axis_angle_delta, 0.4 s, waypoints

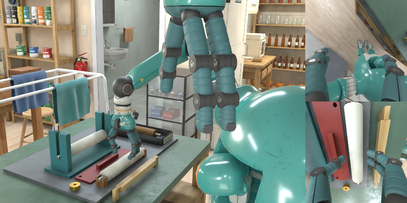R 262 -499 941, 0 0 -100, -71 70 0, 51, tips 0 -34 145, 12 33 147, -12 34 147. L 316 196 1325, 0 0 -100, 0 -100 0, 126, tips 0 75 145, 12 -74 147, -12 -74 147. Base. Camera 449 521 1416, -26 -93 -27, -96 27 1

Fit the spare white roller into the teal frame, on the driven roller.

right position: -0.1 0.1 -3.5; rotation: -0.02 0.23 -0.97 0.1; gripper: 5.4; thumb: 0.0 -0.2 0.0; index: 0.0 0.1 0.0; middle: 0.0 0.1 0.0
left position: 0.0 0.0 0.0
base: 0.0 0.0 0.0
